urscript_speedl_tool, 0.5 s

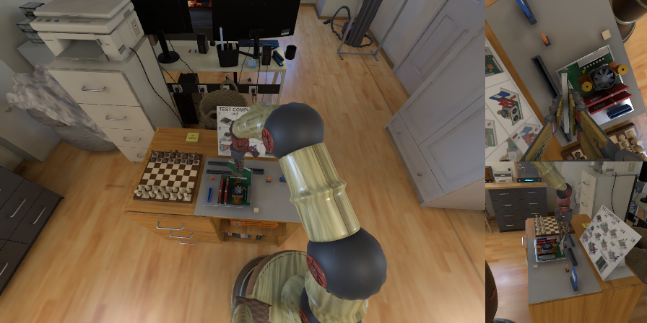R -8 829 514, 0 100 0, -46 0 -89, 12. Camera 964, 0 84 55, 100 0 0

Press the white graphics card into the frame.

speedl(in_tool([-0.013, 0.021, 0.040, -0.01, 0.00, -0.68]), a=5)
rq_move(255)
